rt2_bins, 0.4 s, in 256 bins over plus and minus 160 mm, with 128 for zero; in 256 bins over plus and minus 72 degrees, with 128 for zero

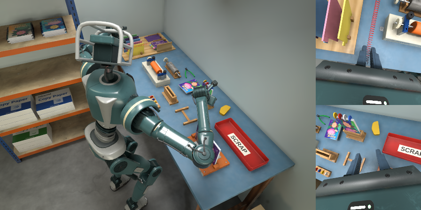R 460 -275 1057, 62 18 -76, 26 -97 -1, 41. L 491 601 986, 51 -15 -85, -27 -96 0, 11. Base. Camera -306 -781 1898, 44 55 -71, 78 -62 0

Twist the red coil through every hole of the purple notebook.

0 128 128 128 128 128 128 161 128 128 128 128 128 128 234 123 115 127
